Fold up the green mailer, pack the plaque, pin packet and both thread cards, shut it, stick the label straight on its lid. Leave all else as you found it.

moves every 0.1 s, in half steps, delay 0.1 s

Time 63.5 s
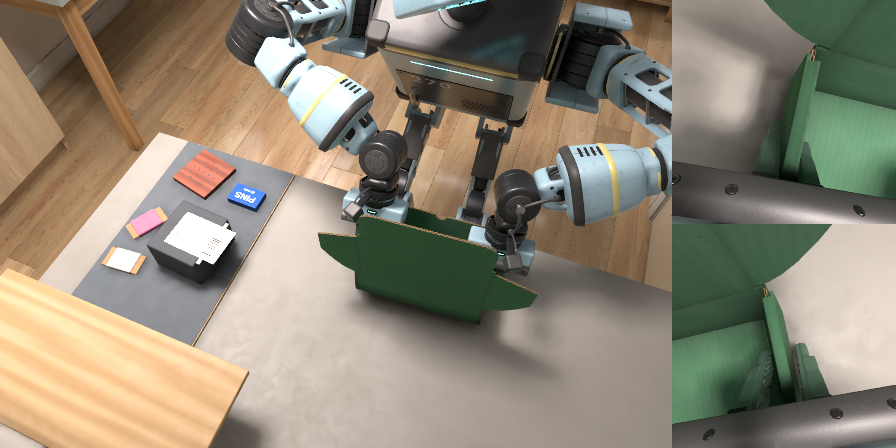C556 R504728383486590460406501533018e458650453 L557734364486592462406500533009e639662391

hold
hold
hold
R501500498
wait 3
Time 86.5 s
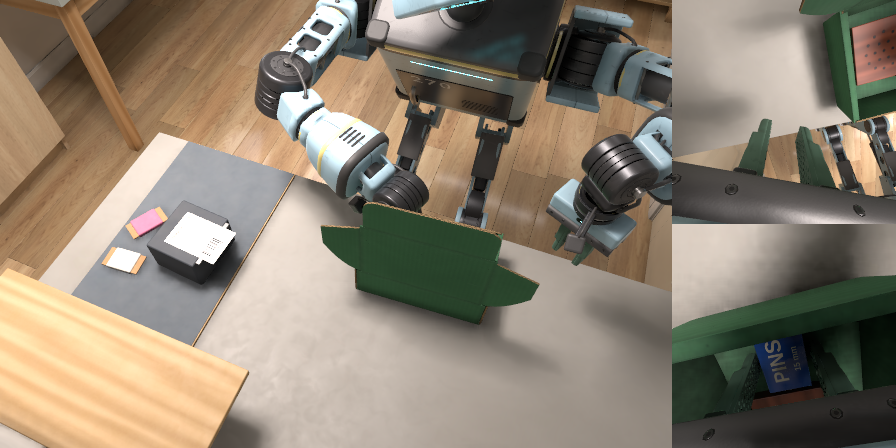C556 R518736384500600500534500594054e467670441 L586699366500600500435500576028e654659399

hold
hold
R500454500
R497406501e503448511
R494386503e502436517
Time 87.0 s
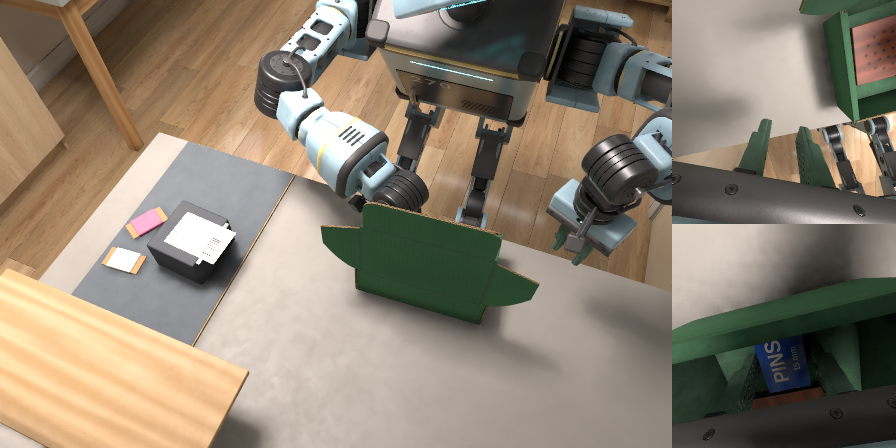C556 R517729384500600500534500594054e467665442 L586699366500600501435500576028e654659399

R482394508
R449420519
R422448531500498500511
R402476537500490500500
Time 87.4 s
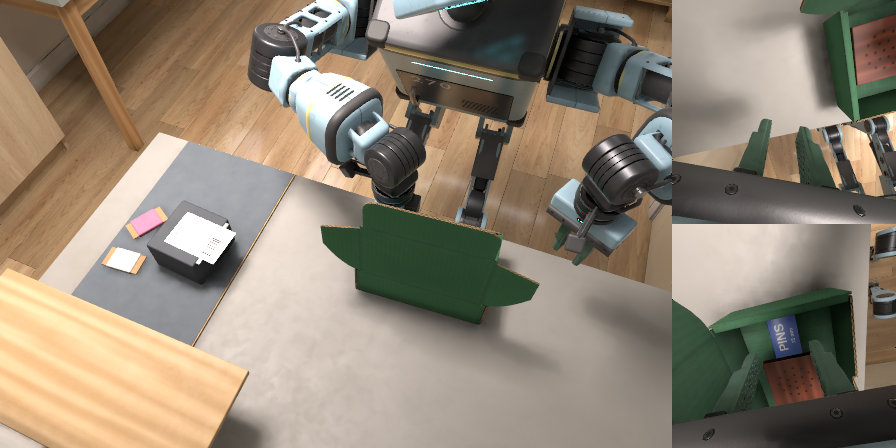C556 R510710387500600500534500594055e460656449 L586699366500600501435500576028e654659399

R395492540500480500500
R394500538500474500500
R395500536500472500500e433506558
R393500532502472501500
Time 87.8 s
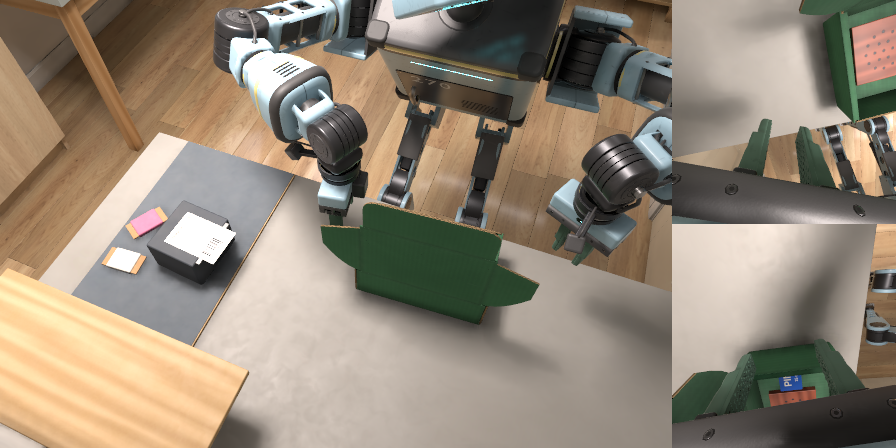C556 R487708395500600499519501598065e443658462 L586699366500600500435500576028e654659399

R391500531502474501500
R392502527500474500500
R391500524500474500500
R390500521500474500500e467508548
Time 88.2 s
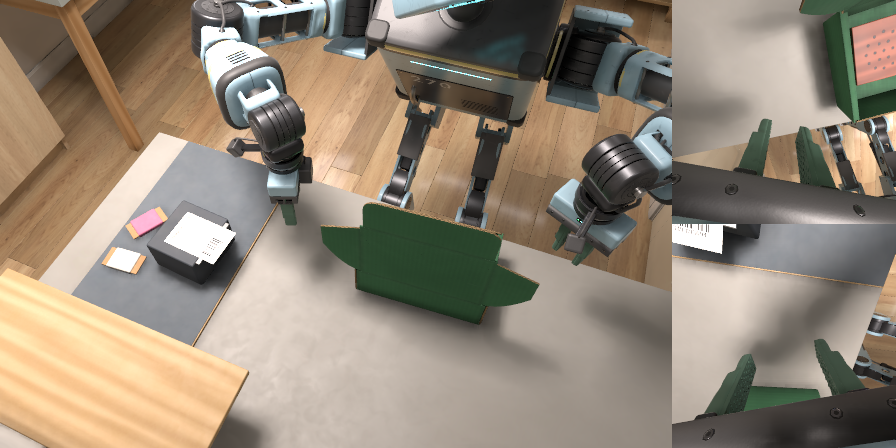C556 R463707401500600499499501600065e432661473 L586699366500600500435500576028e654658399

R389500519500472500500
R389500516500472500500
R390500517502474501500
R390500517501474503500
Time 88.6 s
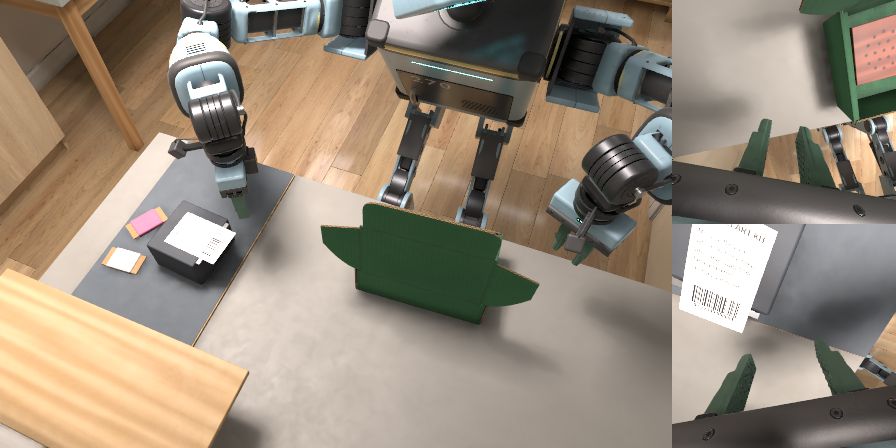C556 R439707405501600500478500598065e427664481 L586699366500600500435500576028e654659399

R390500514499472502500
R389500516500472500500
R390500517500472500500
R390502517499474502500e501498494
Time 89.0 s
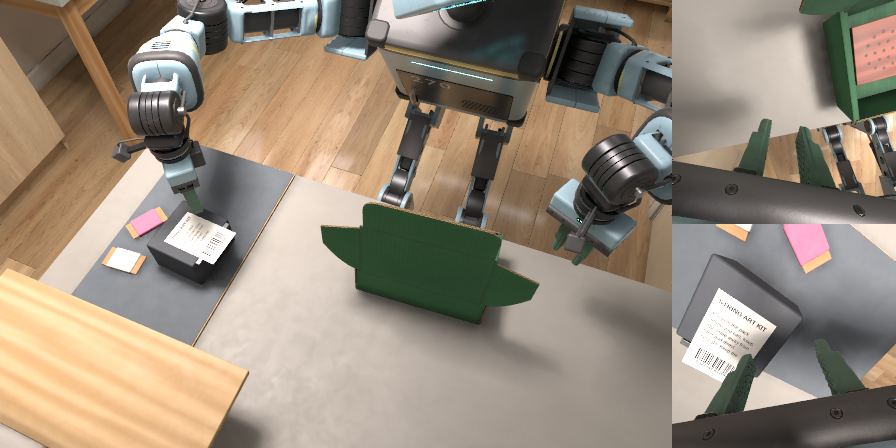C556 R415707408500600500459500591065e425666483 L586699366500600500435500576028e654659399

R391506515499474502500
R405526512499476502500
R425554509500480500500
R456574504
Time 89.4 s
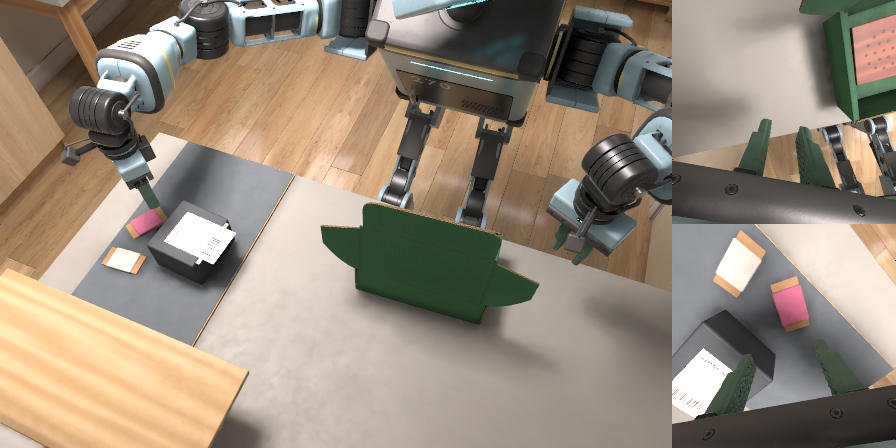C556 R393711412500600500443500582065e427669480 L586699366500600500435500576028e654659399

R484578500499496502500
R498550499
R503516499
hold
